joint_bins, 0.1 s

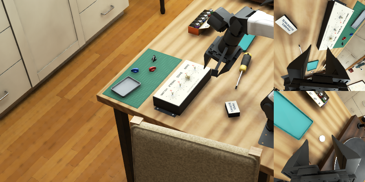R joints -18 -44 147 41 77 116, 311 -302 120, 61 3 -79, 62 -65 44, 75. L joints 15 -25 121 61 86 -80, 308 266 151, 37 -16 -92, 92 -7 38, 50. Camera -116 1414 1181, 40 -62 -67, -88 -46 -10

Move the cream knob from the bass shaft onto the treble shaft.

128 128 128 128 128 128 255 120 150 114 122 115 152 138
